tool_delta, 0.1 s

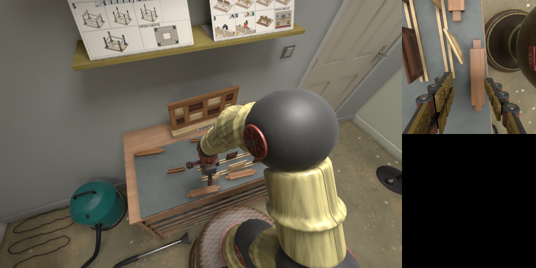R 35 803 353, 3 100 1, 25 0 -97, 50. Camera 948, 0 79 61, 100 0 0

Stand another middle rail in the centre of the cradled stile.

R472514535500498501500
